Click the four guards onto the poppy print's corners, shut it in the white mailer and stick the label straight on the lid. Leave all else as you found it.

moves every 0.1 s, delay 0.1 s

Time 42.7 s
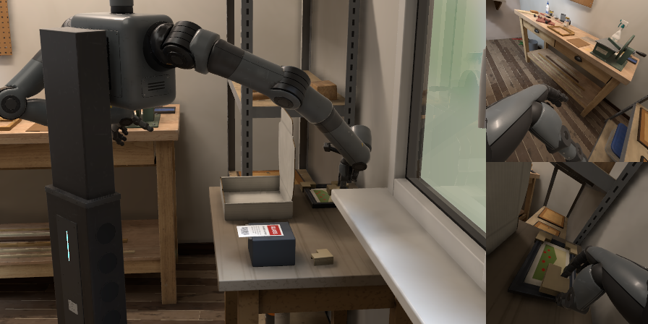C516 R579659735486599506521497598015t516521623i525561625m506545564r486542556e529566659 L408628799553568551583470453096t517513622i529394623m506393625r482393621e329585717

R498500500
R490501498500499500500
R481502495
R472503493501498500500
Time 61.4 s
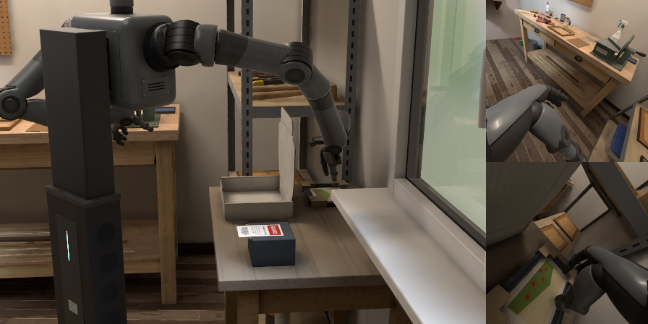C516 R573654758517598504487498599027t517517624i526577625m506544576r487540566e533552674 L408628799553568551583470453096t517513622i529394623m506393625r482393621e329586717

Rt500460494i504538492m500539538r499518537
Rt500454484i505543484m500569533r495561545
Rt501467485m500578511r493579528
Rt501482488i502518488r494572500
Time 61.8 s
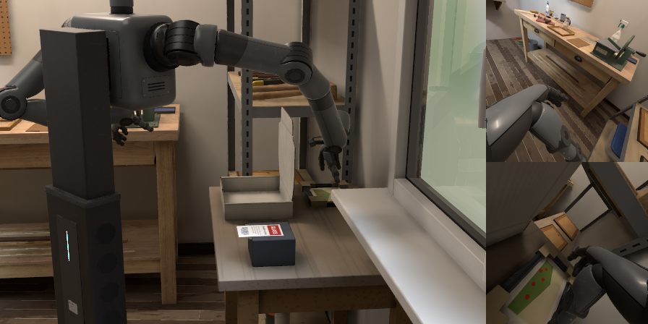C516 R573654758517598504487498599096t517474616i531622612m506608616r483592616e533552674 L408628799553568551583470453096t517513622i529394623m506393625r482393621e329586717

hold
hold
Rt500498498r500505497
hold
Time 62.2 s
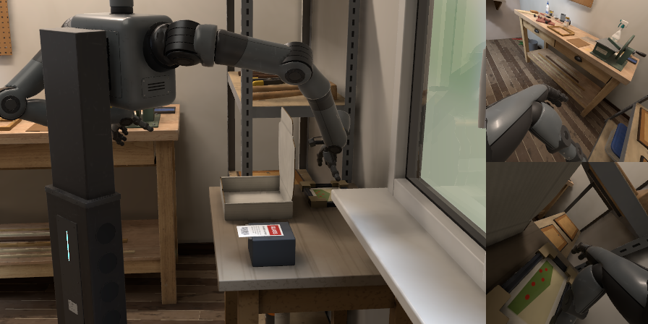C516 R573654758517598504487498599096t517464607i532630606m506631608r480631604e533552674 L408628799553568551583470453096t517513622i529394623m506393625r482393621e329586717

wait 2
R500506500t500500499i500499501m500498501r500498501
R500513500t500505503i499493506m500493506r501493506
R499518500t500509508i499488510m500487510r501488510
R500518501t500512509i499489509m500488509r501489509
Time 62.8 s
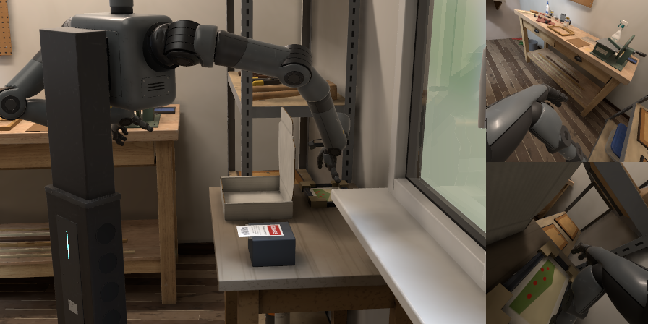C516 R573657758517598504487498599096t517465608i532628608m506629610r480628606e533555675 L408628799553568551583470453096t517513622i529394623m506393625r482393621e329586717

R500518501499500500500t500512507i499489508m500489507r501489508
R500516500t499505503i500498500m500499499r500496503
R500514500t500496498i500499501m500499501r500498501
R500511500t500500499i500498502m500498502r500498501
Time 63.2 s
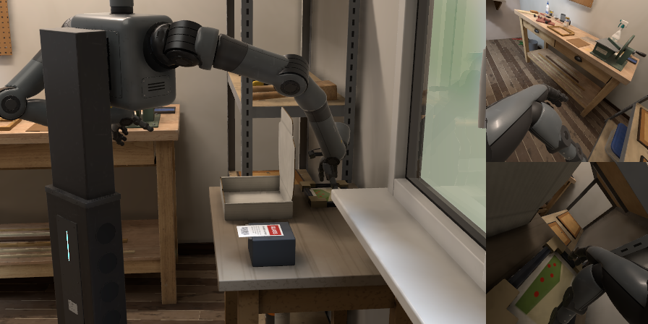C516 R573665758517599503487499599096t517478617i530616617m506617618r481616616e530563678 L408628799553568551583470453096t517513622i529394623m506393625r482393621e329586717

R500509500t500498499i500498502m500497503r500498501
R499508500i500497502
R500507500i500498501
R500506501t500502500
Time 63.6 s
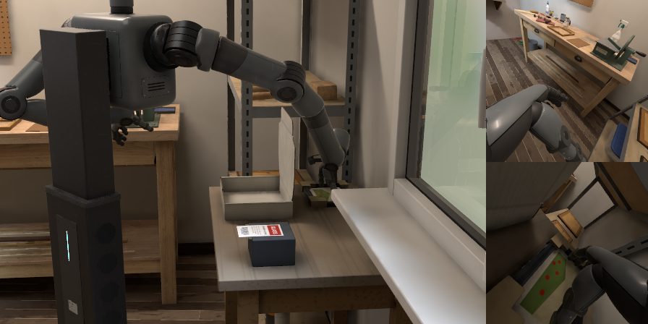C516 R573669758517599503487499599096t517474616i530614619m506614621r481614617e529566680 L408628799553568551583470453096t517513622i529394623m506393625r482393621e329586717

R500506499t501505502
Rt500506502
Rt501506503i500496502m500498501
Rt500516506i499491503m500494501
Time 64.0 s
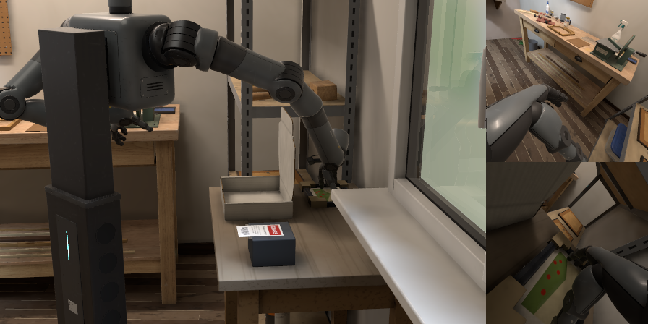C516 R573669758517598501488501599096t516476616i530613620m506614621r481614617e529565681 L407628799553568551583470453096t517513622i529394623m506393625r482393621e329586717

R500506501t500520507i499489503m500494501
R500507501t500514506i500498500m500500499r500503498
R500508500t501500500i501510494m500511494r499508494
R500509499t501483490i502517491m500516491
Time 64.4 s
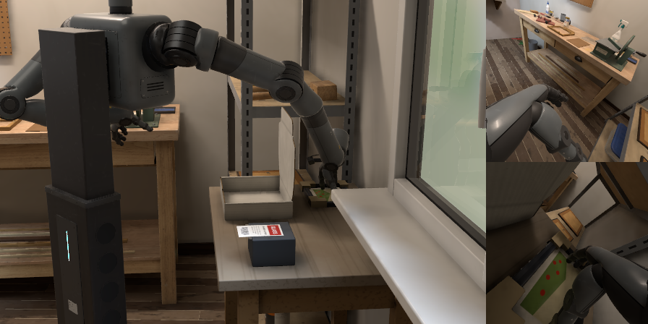C516 R573669758517598503488499599096t516488621i529606621m506610621r481614616e528567680 L407628799553568551583470453096t517513622i529394623m506393625r482393621e329586717

Rt501482489i502515491m500513492
Rt502487490i501510494r499508495
Rt502486488i500504497m500503498r499511494
Rt502484487r499513493
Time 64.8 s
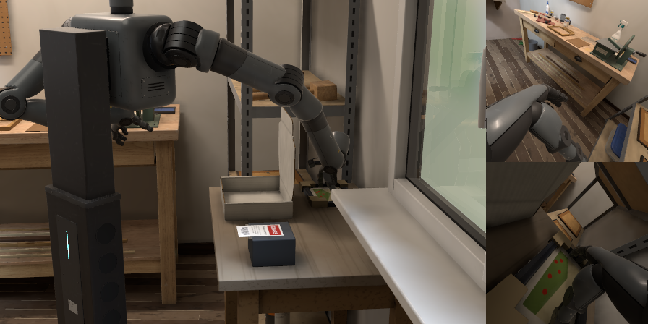C516 R573671758517598505487498599096t516479617i531622613m506624613r481617613e528568680 L408628799553568551583470453096t517513622i529394623m506393625r482393621e329586717

Rt503482486i500504497m500504499r499514491
R499502499t503480485i501505497r498516490
Rt503478483m500504499r498517489
Rt503476481i501505497m500505498r498517489
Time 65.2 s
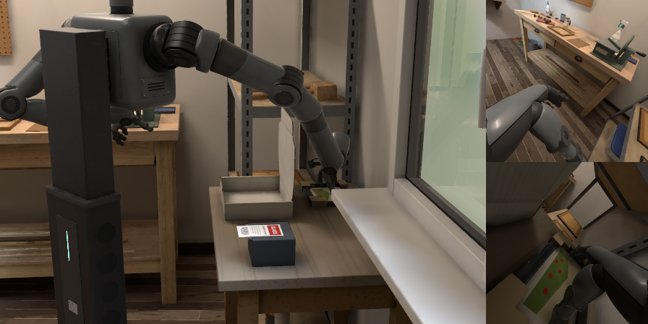C516 R573671758517598505487497599096t516480616i531622612m506624613r481618612e528568680 L408628799553568551583470453096t517513622i529394623m506393625r482393621e329586717

Rt504474479i501506496r498518488
Rt504472477r498519488
Rt504471475i501507496m500506498r498520488
Rt504469473i501507495r498521487
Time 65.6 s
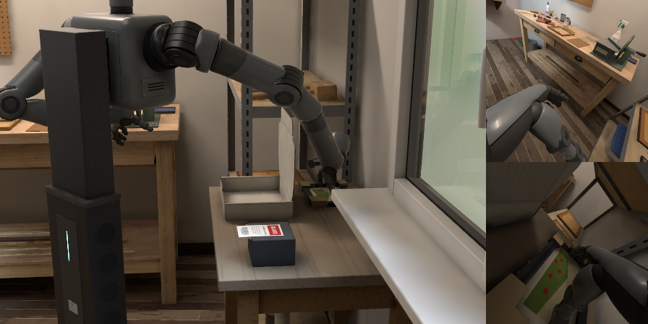C516 R573671758517598505487497599096t516480616i531622612m506624613r481618611e528568680 L408628799553568551583470453096t517513622i529394623m506393625r482393621e329586717

Rt505468472i501508495m500507497r498522486
Rt503479488i500501500m500501501r499513495
Rt502493498i499494505m500493506r500501503
Rt501501502i499491507m500490508r501496506
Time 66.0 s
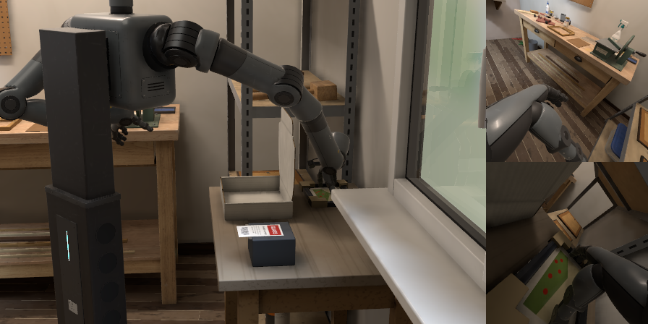C516 R573670758517598505487497599096t516479617i531621613m506623614r481617612e528568680 L408628799553568551583470453096t517513622i529394623m506393625r482393621e329586717

Rt501503502i499489508m500489508r501494505
Rt501504502i499495503m500495503r500497503
Ri499495503m500496502r500497502
R500504498499500500500t501498500i499493503m500496501
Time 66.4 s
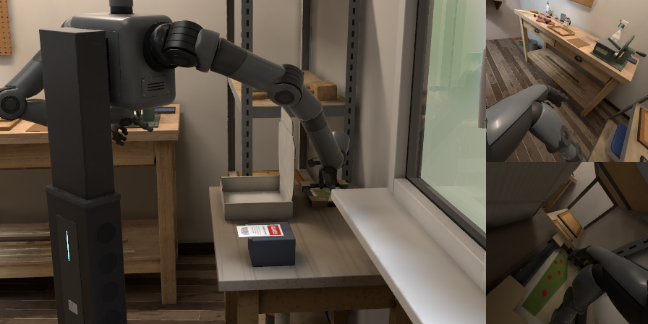C516 R573670758517598504487498599096t516479618i530614619m506615621r481613618e528568680 L408628799553568551583470453096t517513622i529394623m506393625r482393621e329586717

Rt501512504i499485505m500491502
Rt501526507i499479506m500487503
Rt501530505i499481505
Rt501518503i499489503m500497501
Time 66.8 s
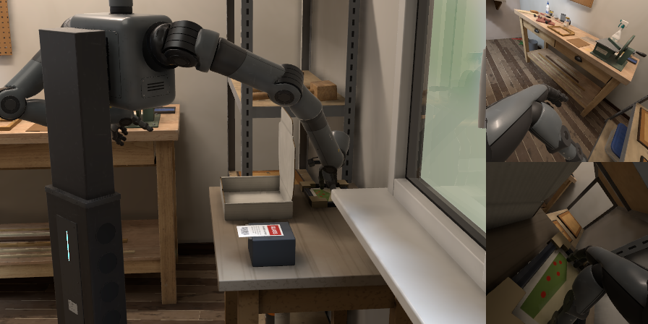C516 R573669759517598505487498599096t515488622i529605623m506604623r482611619e528567680 L407628799553568551583470453096t517513622i529394623m506393625r482393621e329586717

Rt502509502i500498501m500503500
R500508499t502500501i500501500m500505499
R500500499t502497500i501503499m500505499
R501491501t502494499i501504499m500504499
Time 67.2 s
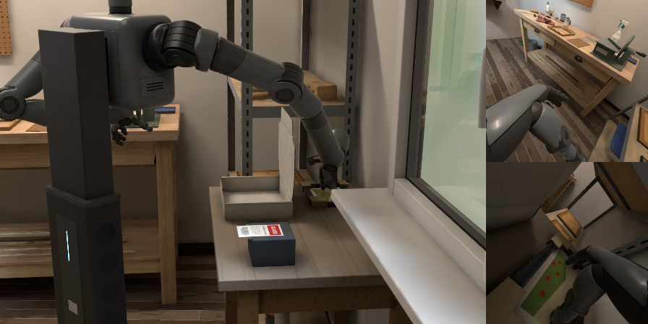C516 R573669758517598503487499599092t515496623i529602624m506606623r482611619e529566679 L408628799553568551583470453096t517513622i529394623m506393625r482393621e329586717

R508482504500502497500t501493498i501504499
R514478507500505495500t501490497i501505498m500503499
R520480509499507494500
R514490506499505495500m500502500
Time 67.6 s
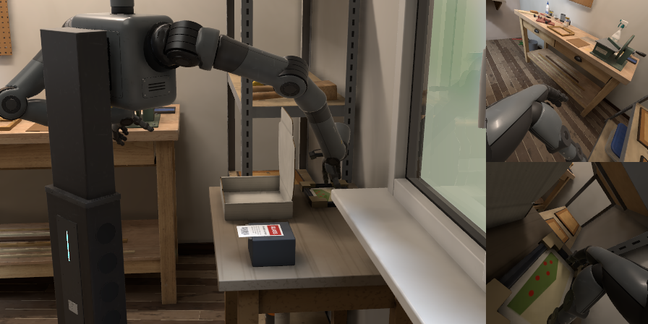C516 R578662760522598502492500600096t517486621i529608622m506610622r482611619e531560680 L408628799553568551583470453096t517513622i529394623m506393625r482393621e329586717

R505498502
hold
hold
hold
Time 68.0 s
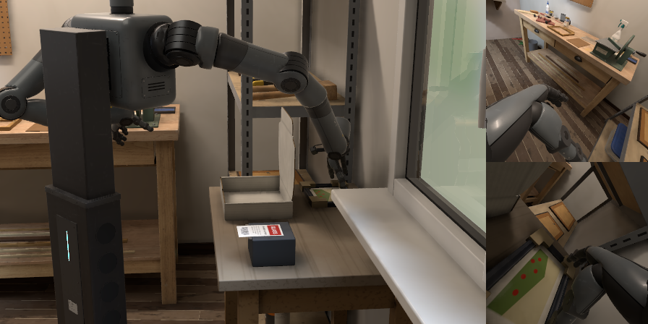C516 R581660761525597501495501600096t517484620i529610621m506611623r482611619e531559680 L408628799553568551583470453096t517513622i529394623m506393625r482393621e329586717

R505496503500502498500
R511494506500504497500
R514493508499505496500
R513494507499505496500
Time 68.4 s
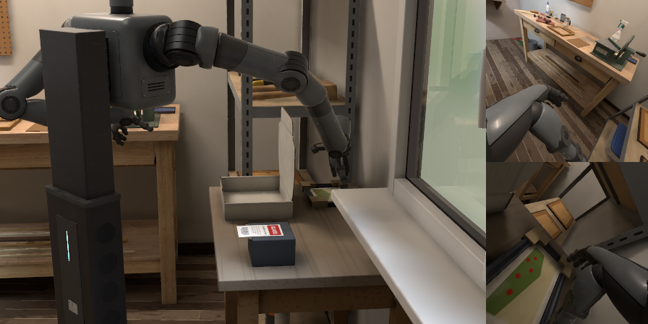C516 R584658762528596499499501600096t517483620i529610621m506611623r482611619e531558683 L408628799553568551583470453096t517513622i529394623m506393625r482393621e329586717

R508495504
hold
hold
hold
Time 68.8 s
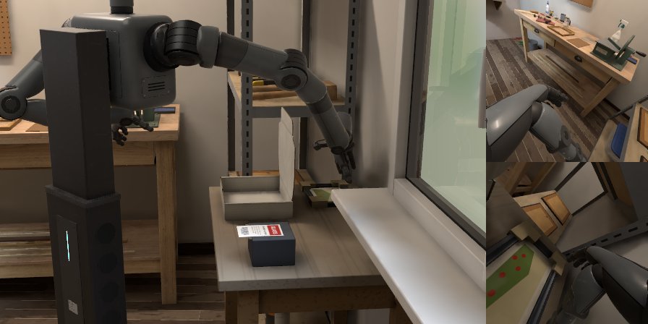C516 R587657764531595498503502600096t517483620i529610621m506611623r482611619e531558684 L408628799553568551583470453096t517513622i529394623m506393625r482393621e329586717

R500508500500500499500
R500516501
R500517502
R501513502
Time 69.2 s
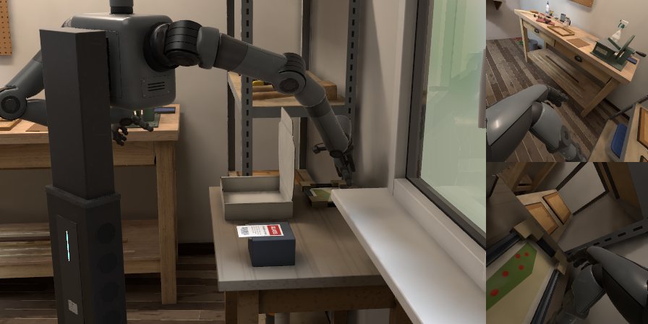C516 R587661764531595498503502600096t517483620i529610621m506611623r482611619e529563686 L408628799553568551583470453096t517513622i529394623m506393625r482393621e329586717

R500511500
R500510499
R499507499
hold
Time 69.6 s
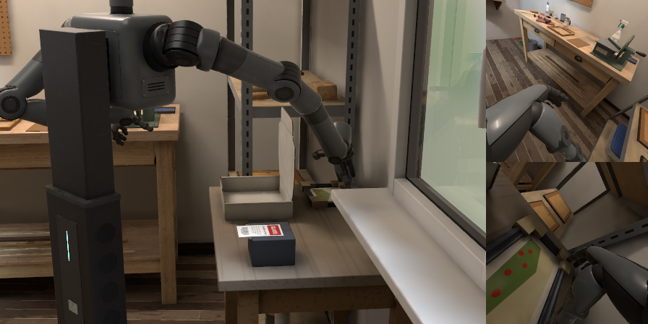C516 R587665764531595499503501600096t517483620i530610621m506611623r482611619e527567687 L408628799553568551583470453096t517513622i529394623m506393625r482393621e329586717

R500506501
hold
hold
R498495499i500499501
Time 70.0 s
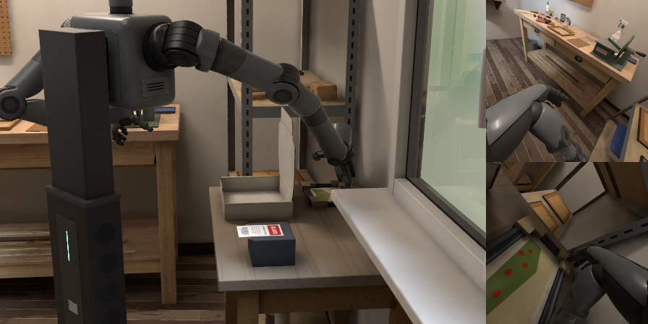C516 R587665764531595500503500600096t517483620i530610621m506611623r482611619e527568687 L408628799553568551583470453096t517513622i529394623m506393625r482393621e329586717

R494487497498499500500
R484490492500495500500
R472499487501491500500
R470505486502491500500
